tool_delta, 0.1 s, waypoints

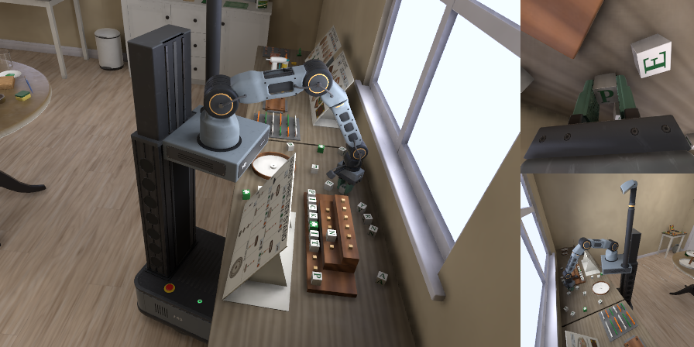R 434 936 1200, -1 100 0, -66 0 75, 27. Base. Camera 959, 6 60 80, 100 -10 0

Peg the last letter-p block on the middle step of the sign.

R500501487500500499491 B500500500
